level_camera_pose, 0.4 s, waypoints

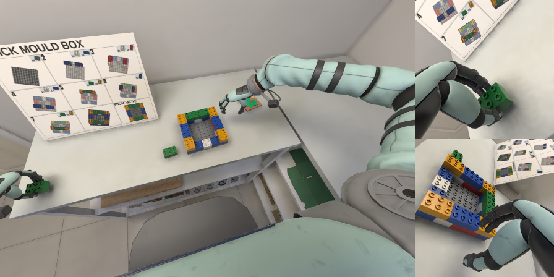R 109 441 364, 0 100 0, -100 0 9, 46, tips 12 10 105, 20 68 105, 5 69 105. L -502 491 91, 0 100 0, 28 0 -96, 28, tips 13 -20 104, 20 -60 105, 6 -60 105. Base. Head -15 53. Camera 528, 4 87 48, 100 -4 0
R527610341500600500400500509046t500500500i500500500m500500500 L374623273500600500528500404028t500500500i500500500m500500500 B500500500 E500500

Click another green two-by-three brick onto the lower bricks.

R527610341500600500400500510047 L384610280500600500528500404011t503470489i499516496m500514495
